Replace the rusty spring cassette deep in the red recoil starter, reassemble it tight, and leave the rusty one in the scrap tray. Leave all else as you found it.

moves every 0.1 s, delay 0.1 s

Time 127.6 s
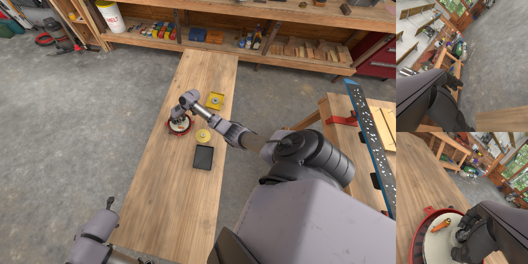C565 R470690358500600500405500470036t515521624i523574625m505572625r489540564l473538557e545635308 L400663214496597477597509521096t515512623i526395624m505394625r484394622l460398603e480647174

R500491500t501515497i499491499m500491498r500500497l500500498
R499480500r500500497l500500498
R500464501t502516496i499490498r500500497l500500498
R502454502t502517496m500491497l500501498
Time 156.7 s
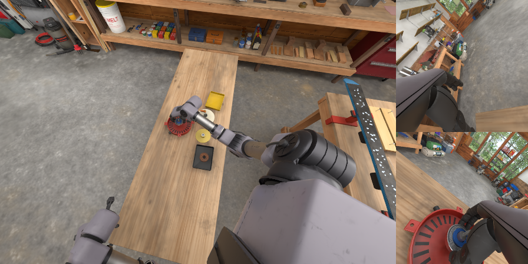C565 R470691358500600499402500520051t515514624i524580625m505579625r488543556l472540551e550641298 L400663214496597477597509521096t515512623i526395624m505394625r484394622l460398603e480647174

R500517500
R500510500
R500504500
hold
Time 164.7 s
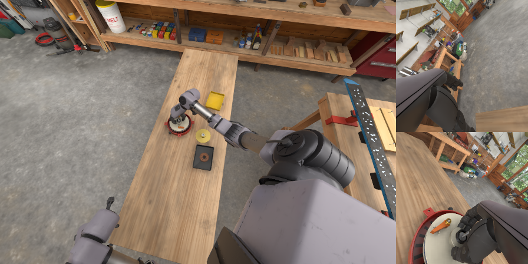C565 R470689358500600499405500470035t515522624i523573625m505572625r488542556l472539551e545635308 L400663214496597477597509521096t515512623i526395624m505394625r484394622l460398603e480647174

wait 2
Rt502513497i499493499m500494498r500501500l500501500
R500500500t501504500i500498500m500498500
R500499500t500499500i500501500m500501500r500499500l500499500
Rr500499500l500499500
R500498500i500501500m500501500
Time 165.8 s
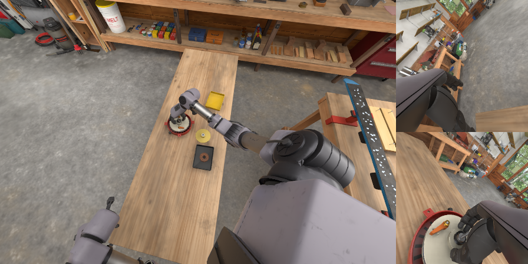C565 R470687358500600500405500470042t515518625i523576625m505575625r488542556l472539551e546635309 L400663214496597477597509521096t515512623i526395624m505394625r484394622l460398603e480647174

R500473500t500496500r500499505l500499506
R500475500t500499500r500499506l500499505
R500481500r500499505l500500504
R500490500
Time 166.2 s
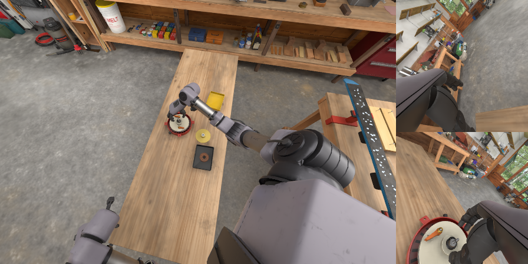C565 R470677358500600500405500470052t515513625i524580625m505580625r489540563l473538557e548635310 L400663214496597477597509521096t515512623i526395624m505394625r484394622l460398603e480647174

hold
Rl500500501
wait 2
Rt500497501i500504501m500496498
Rt500490501i501512502m500482489
Rt500481500i502519500m500469471
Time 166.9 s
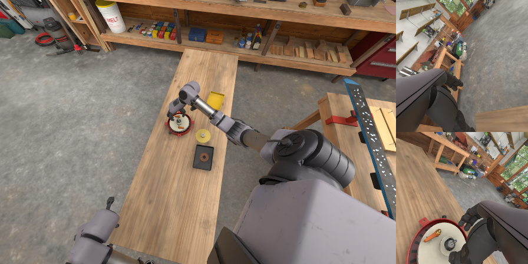C565 R470676358500600500405500470053t515512625i524581626m505579625r489540565l473538559e548634311 L400663214496597477597509521096t515512623i526395624m505394625r484394622l460398603e480647174

Rt500479498i502519498m500469458
Rt500485497m500484465
Rm500494479
Rm500499491
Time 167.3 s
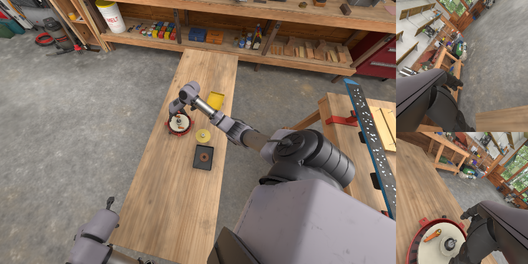C565 R470676358500600500405500470068t515491624i526604625m505544583r489540565l473538559e548634311 L400663214496597477597509521096t515512623i526395624m505394625r484394622l460398603e480647174

hold
hold
hold
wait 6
R507496497500499500500t501509502i500497501
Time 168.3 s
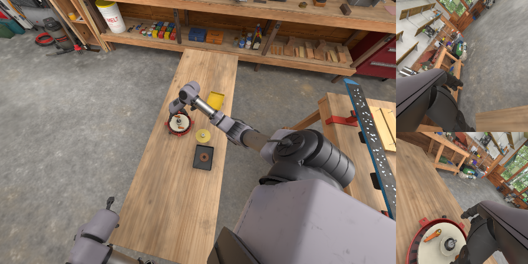C565 R470676358500600500405500470071t515488623i526605625m505543574r489540565l473538559e548634311 L400663214496597477597509521096t515512623i526395624m505394625r484394622l460398603e480647174

R516494492500498500500t500512502i499494501
R529498485500496500500t500514501i499491501
R541503479500494500500t500512495i499490500
R548505476500493500500t500511491i499490498
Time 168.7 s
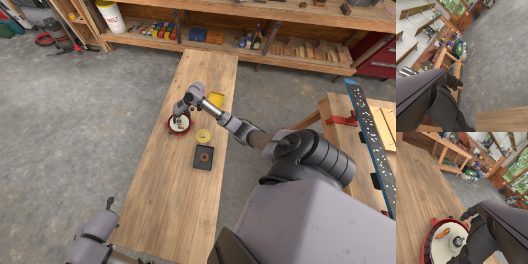C565 R479674353500600500406500466053t515501624i525596626m505543574r489540565l473538559e557635311 L400663214496597477597509521096t515512623i526395624m505394625r484394622l460398603e480647174

R549505475500493500500t500510487i499490494
R548507475499493500500t500509488i499490489
R548511475499493500500t500504493i499490486
R540522479499494500500t500504497i499491490
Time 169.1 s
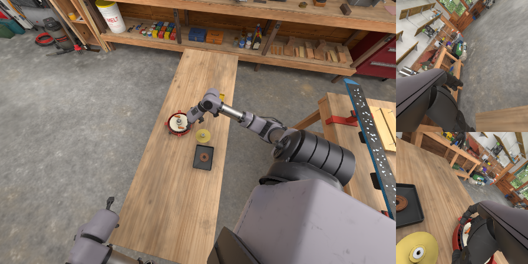C565 R500677343500600501410501456032t515515610i524582617m505543574r489540565l473538559e584630311 L400663214496597477597509521096t515512623i526395624m505394625r484394622l460398603e480647174

R530532484499496500500t500503499i500497495
R517534490499498500500t500500499i500501500
R507526496t500501500i500499500
R501514499500499500500t500501500
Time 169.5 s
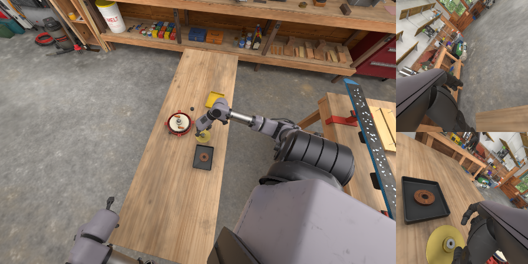C565 R510689337500600500412500452028t515517608i524577610m505543574r489540565l473538559e596626308 L400663214496597477597509521096t515512623i526395624m505394625r484394622l460398603e480647174

hold
hold
hold
R499509503
R499518505
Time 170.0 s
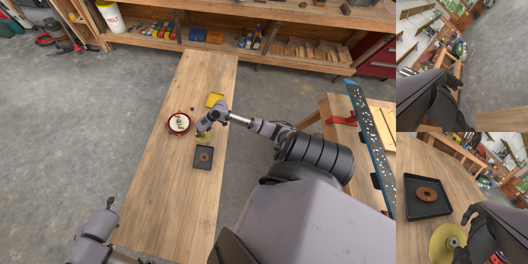C565 R510691337500600500413500451026t515518609i523575610m505543574r489540565l473538559e595628306 L400663214496597477597509521096t515512623i526395624m505394625r484394622l460398603e480647174

R498522503
R500521501
R500517500
R500512500
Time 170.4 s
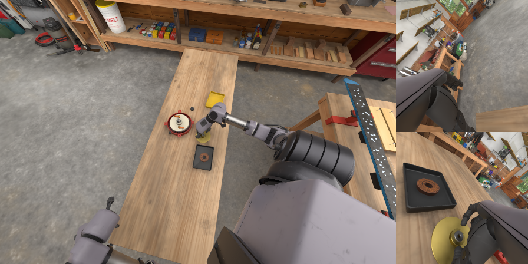C565 R510700338500600500413500451026t515518609i523575610m505543574r489540565l473538559e590632303 L400663214496597477597509521096t515512623i526395624m505394625r484394622l460398603e480647174

R500506500
hold
Rt500502500i500498500
Rt500505500i500495500
Rt500509500i499491500
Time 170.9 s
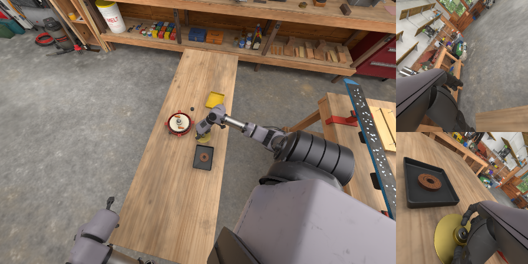C565 R510703338500600500413500451025t515519608i523574609m505543574r489540565l473538559e588634301 L400663214496597477597509521096t515512623i526395624m505394625r484394622l460398603e480647174

Rt500507500i500495500
Rt500502499i500498499m500500499l500500499
Rt501504498i500496498m500500497r500500497l500500497
Rt501506498i500493497
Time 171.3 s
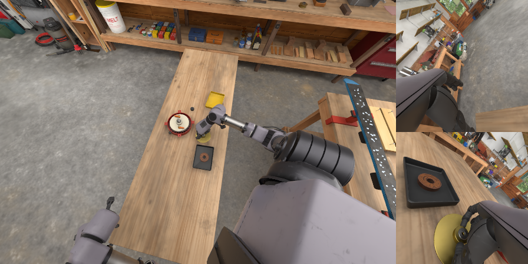C565 R510703338500600500413500451016t515525608i523569609m505543574r489540565l473538559e588634301 L400663214496597477597509521096t515512623i526395624m505394625r484394622l460398603e480647174

Rm500500497r500500497
Rt501508498i499491497m500500497r500500497l500500498
Rt501508498m500500497l500500498
Rm500500497r500500497l500500498
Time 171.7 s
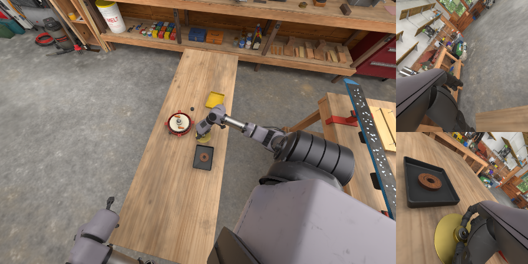C565 R510703338500600500413500451015t515526608i523568609m505544570r489540562l473538556e588634301 L400663214496597477597509521096t515512623i526395624m505394625r484394622l460398603e480647174

Rm500500497r500501497l500501498
hold
Rt501509497m500500497r500501498l500501498
hold
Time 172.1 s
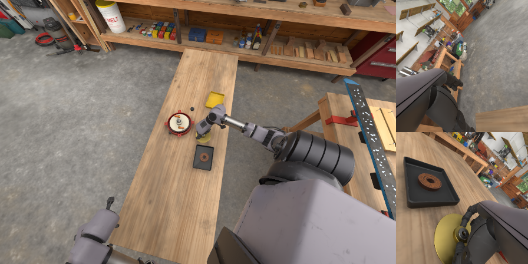C565 R510703338500600500413500451015t515526608i523568609m505544566r488541558l473539553e588634301 L400663214496597477597509521096t515512623i526395624m505394625r484394622l460398603e480647174

R500499500
R500491500m500501498r500501499l500501498
R499481500
R497468502
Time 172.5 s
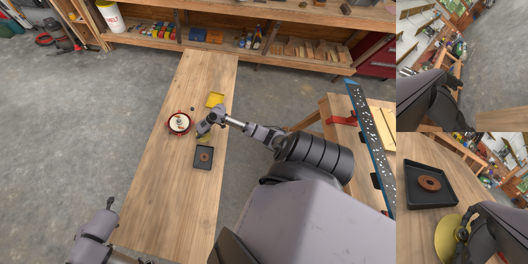C565 R510700338500600500413500451015t515526608i523568609m505544564r488541557l472540551e589633302 L400663214496597477597509521096t515512623i526395624m505394625r484394622l460398603e480647174

R493459505i499490496r500501499
R483458510
R472462514
R462473519
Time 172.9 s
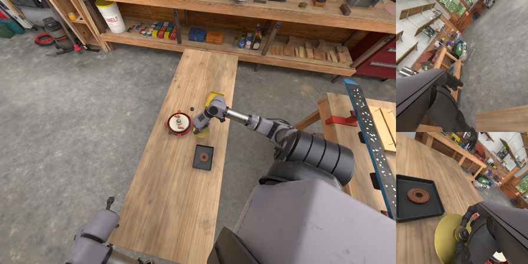C565 R505684341500600500413500451015t515526608i523568609m505545563r488543556l472540551e592628308 L400663214496597477597509521096t515512623i526395624m505394625r484394622l460398603e480647174

R457484522
R455493523
R455497523
R455499523
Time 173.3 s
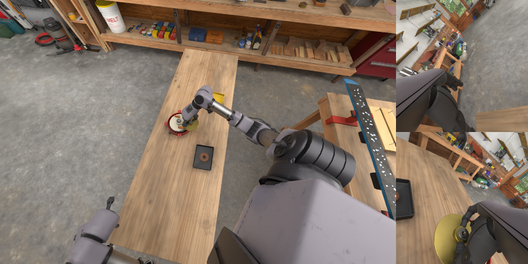C565 R487678350500600500413500451015t515526608i523568609m505545563r488543556l472540551e571633311 L400663214496597477597509521096t515512623i526395624m505394625r484394622l460398603e480647174

R457499521
R467499517
R478499511
R489500506
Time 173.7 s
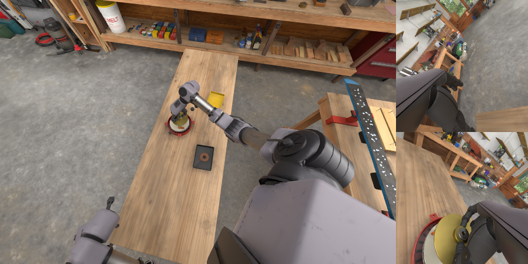C565 R472678358500600499413500451015t515526608i523568609m505545563r488543556l472540551e546633313 L400663214496597477597509521096t515512623i526395624m505394625r484394622l460398603e480647174

hold
hold
hold
R500505500
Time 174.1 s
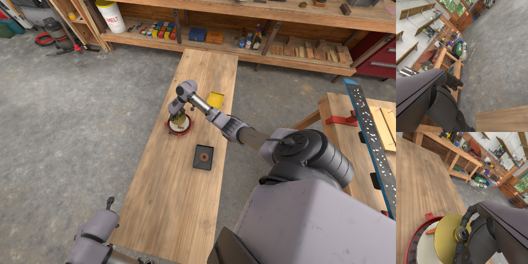C565 R470678359500600500413500451015t515526608i523568609m505545563r488543556l472540551e542631314 L400663214496597477597509521096t515512623i526395624m505394625r484394622l460398603e480647174

R500510501
R500510500
R500506500
R500503500
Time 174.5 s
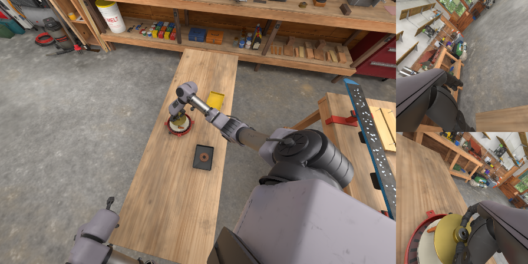C565 R470681359500600500413500451015t515526608i523568609m505545563r488543556l472540551e542632313 L400663214496597477597509521096t515512623i526395624m505394625r484394622l460398603e480647174

hold
hold
hold
R500506500
R499512500
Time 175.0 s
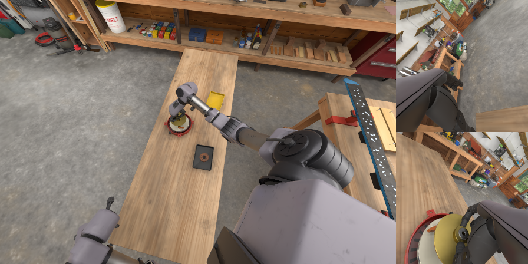C565 R470682359500600500413500451015t515526608i523568609m505545563r488543556l472540551e541632313 L400663214496597477597509521096t515512623i526395624m505394625r484394622l460398603e480647174

R499512499
R500509500
hold
R500501500
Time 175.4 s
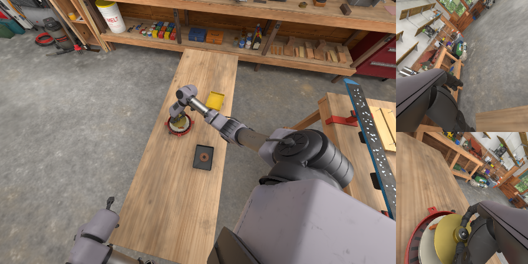C565 R469687359500600500413500451015t515526608i523568609m505545563r488543556l472540551e540632312 L400663214496597477597509521096t515512623i526395624m505394625r484394622l460398603e480647174

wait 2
Rt501507498i499493497
Rt501502499i500497499
R500499500t500499500i500501500
R500498500
